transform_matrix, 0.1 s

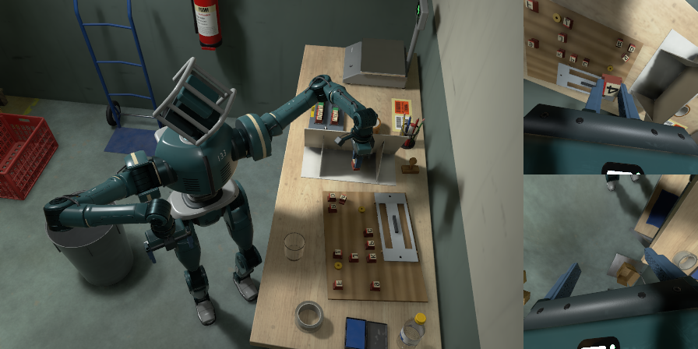R 360 -210 346, 0 0 -100, 0 100 0, 110. L 296 509 341, 0 0 -100, -94 34 0, 25. Base. Camera 1147 -241 1560, -59 26 -76, 43 90 -3
right matrix: -1.000 0.000 0.000 0.360 0.000 1.000 0.000 -0.210 0.000 0.000 -1.000 0.346; gripper: 0.110
left matrix: -0.343 -0.939 0.003 0.296 -0.939 0.343 -0.001 0.509 0.000 -0.003 -1.000 0.341; gripper: 0.025
base: 0.000 0.000 0.000

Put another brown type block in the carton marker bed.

left matrix: -0.342 -0.940 0.002 0.296 -0.940 0.342 -0.001 0.509 0.000 -0.003 -1.000 0.341; gripper: 0.000
base: -0.002 0.002 0.008
